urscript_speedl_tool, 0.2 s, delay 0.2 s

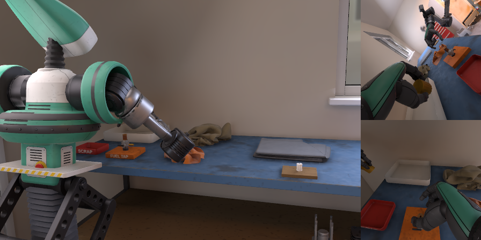R -268 278 1527, -50 81 31, 51 -2 86, 30, tips 15 16 125, 15 77 126, 6 44 74, -10 40 67, -22 39 60. L -462 257 1748, 55 83 1, -74 49 47, 28, tips 15 -27 124, 23 -68 125, 6 -71 125, -10 -43 56, -22 -41 51. Base. Camera 429, -1 18 98, 100 4 0

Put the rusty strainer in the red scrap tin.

speedl(in_tool([0.000, 0.000, 0.000, 0.00, 0.00, 0.00]), a=5) # right
rq_move(176) # right
set_thumb([0.000, 0.000, 0.000]) # right
set_index([0.000, 0.000, 0.000]) # right
set_middle([0.000, 0.000, 0.000]) # right
set_ring([0.000, 0.000, 0.000]) # right
set_little([0.000, 0.000, 0.000]) # right
speedl(in_tool([0.000, 0.000, 0.000, 0.00, 0.00, 0.00]), a=5) # left
rq_move(222) # left
set_thumb([0.000, 0.000, 0.000]) # left
set_index([0.000, 0.000, 0.000]) # left
set_middle([0.000, 0.000, 0.000]) # left
set_ring([0.000, 0.000, 0.000]) # left
set_little([0.000, 0.000, 0.000]) # left
set_base([0.000, 0.000, 0.00])
